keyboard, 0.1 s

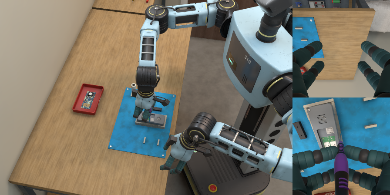R -3 1049 741, -2 100 -1, -38 -2 -93, 3, tips 18 -10 107, 19 9 107, -19 5 109, -19 -5 109. L 78 957 497, -34 94 7, -19 0 -98, 58, tips 19 37 131, 19 -36 131, -19 -37 131, -19 36 131. Base. Camera 1135, 0 79 62, 100 0 0

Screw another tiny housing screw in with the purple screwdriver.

R> d9 s3 q2 x3
